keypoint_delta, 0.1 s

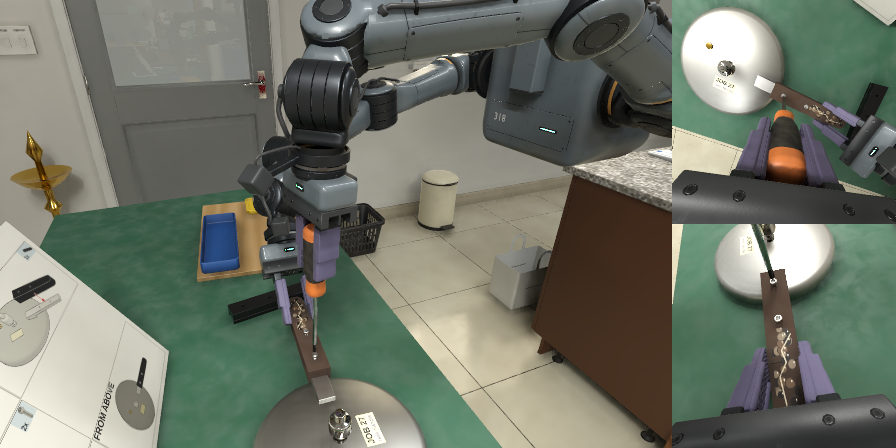R -61 444 539, 21 71 -67, -95 0 -30, 33. L -26 284 448, -5 100 -2, -55 -1 84, 30. Base. Camera 499, 0 45 89, 100 0 0

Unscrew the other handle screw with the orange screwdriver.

R500500500469500490531500510 L500500499525501480475499523 B500500500
